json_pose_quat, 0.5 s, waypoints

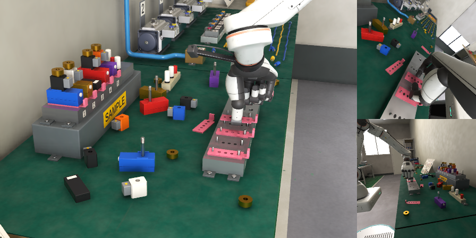R 485 116 43, -1 -2 -100, 2 -100 2, 11, tips 25 43 155, 25 87 157, 9 64 89, -14 61 80, -31 59 72. Base. Camera 350 1157 517, 24 -88 -41, -96 -27 2
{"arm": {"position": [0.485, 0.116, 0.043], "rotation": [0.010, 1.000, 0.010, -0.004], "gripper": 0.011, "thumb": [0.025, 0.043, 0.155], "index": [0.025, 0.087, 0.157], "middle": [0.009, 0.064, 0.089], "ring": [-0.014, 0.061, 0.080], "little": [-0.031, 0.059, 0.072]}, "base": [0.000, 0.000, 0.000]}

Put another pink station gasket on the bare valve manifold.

{"arm": {"position": [0.485, 0.116, 0.031], "rotation": [0.009, 1.000, 0.011, -0.004], "gripper": 0.000, "thumb": [0.026, 0.054, 0.151], "index": [0.027, 0.076, 0.152], "ring": [-0.015, 0.060, 0.080], "little": [-0.030, 0.059, 0.072]}}
